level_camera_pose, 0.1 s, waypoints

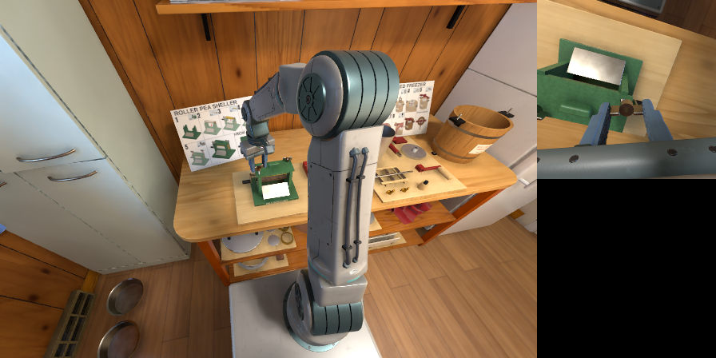R -38 510 523, -1 100 1, -85 -1 -53, 39. Base. Camera 721, 0 74 67, 100 0 0
R491628381499600501415499447039 B500500500

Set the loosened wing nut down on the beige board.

R488640368499600500408499462029
